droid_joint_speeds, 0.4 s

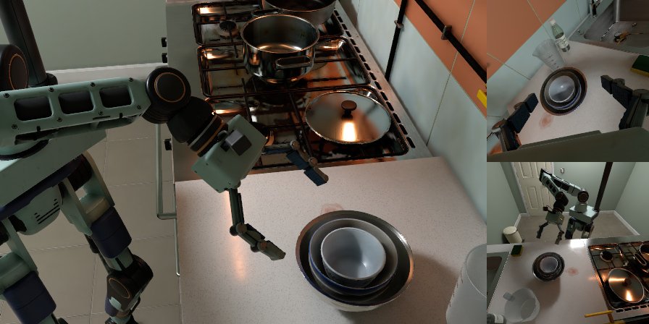R joints 53 67 91 123 58 -54 89, 632 120 1111, 77 21 -60, 12 -98 -19, 138. Torso joints 421. Camera 868 -337 1705, -44 58 -68, 79 61 0

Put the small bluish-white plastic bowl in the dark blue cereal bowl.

done
